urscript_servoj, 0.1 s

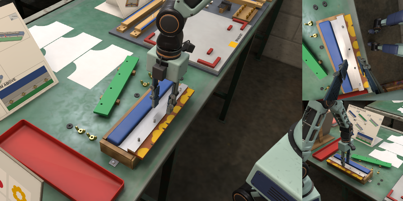R joints 0 26 22 121 -15 36 106, 412 137 928, -1 0 -100, -96 -30 1, 38. Torso joints 386. Base. Camera 12 571 1520, 51 -49 -70, -65 -75 5
servoj([-0.0052, 0.4517, 0.3877, 2.1075, -0.2685, 0.6357, 1.8470])
rq_move(185)
set_torso([0.386])
set_base([0.000, 0.000, 0.0000])

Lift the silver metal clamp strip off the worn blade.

servoj([-0.0098, 0.4638, 0.3822, 2.1038, -0.2754, 0.6298, 1.8482])
set_base([0.000, 0.000, -0.0001])
